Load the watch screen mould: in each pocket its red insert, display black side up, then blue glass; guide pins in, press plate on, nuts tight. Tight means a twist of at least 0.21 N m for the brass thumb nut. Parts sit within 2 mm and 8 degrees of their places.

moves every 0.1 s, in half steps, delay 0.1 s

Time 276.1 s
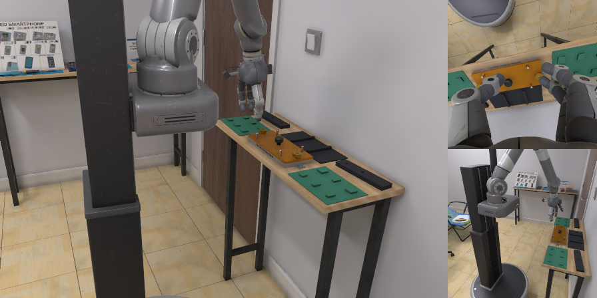C523 R529602586511599505481497598070t500452676i530546678m500545678r470625657e489451539

R483486481498476496500
R488492489498484499500
R493496492498490499500
hold
R499498497500498500500
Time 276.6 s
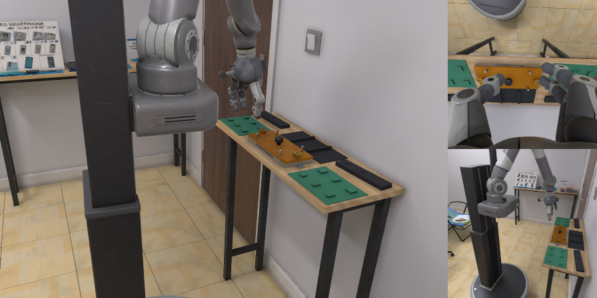C523 R525599581513599506461500592070t500452676i530546678m500545678r470625657e487447534

hold
hold
hold
hold
hold
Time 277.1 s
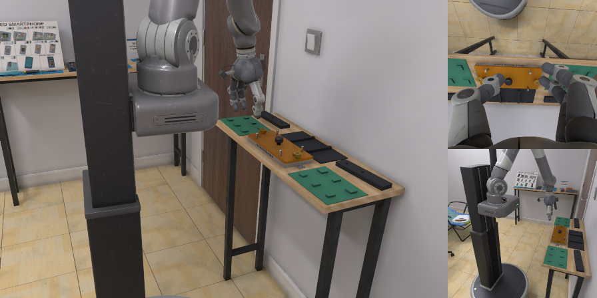C523 R525599581513599506460500592070t500452676i530546678m500545678r470625657e487447533

R500500500
hold
hold
hold
hold
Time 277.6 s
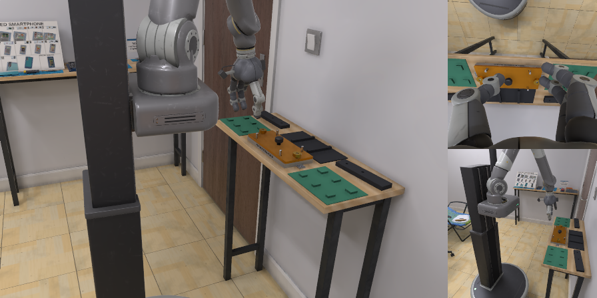C523 R525599581513599506460500592070t500452676i530546678m500545678r470625657e487447533

done
